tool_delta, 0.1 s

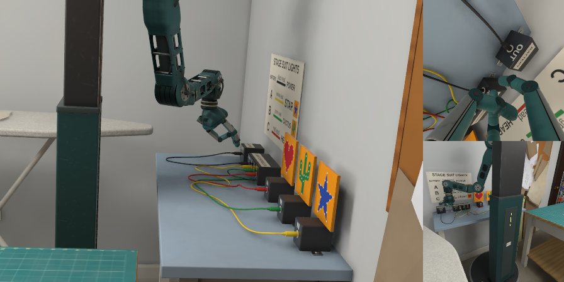R 107 409 1894, 64 76 7, 76 -65 8, 29, tips 0 29 106, 17 10 152, -17 10 152. Base. Camera 491, 2 21 98, 100 -7 0

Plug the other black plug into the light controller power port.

R538520479497500500499t500500500i500500499m500500500 B500500500
